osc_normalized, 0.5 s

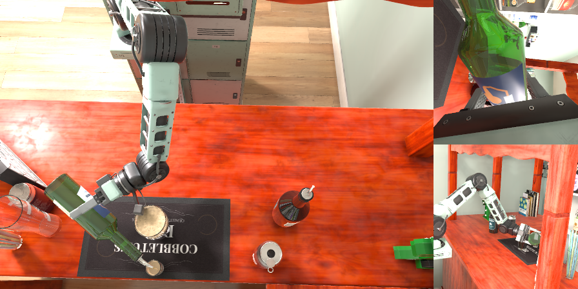R 829 -204 149, 56 -82 -13, 32 7 94, 71. Camera 982 159 1038, -37 -1 -93, -3 100 0

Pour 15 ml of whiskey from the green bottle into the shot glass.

[0.000, 0.000, 0.000, 0.000, 0.000, 0.000, -0.11]
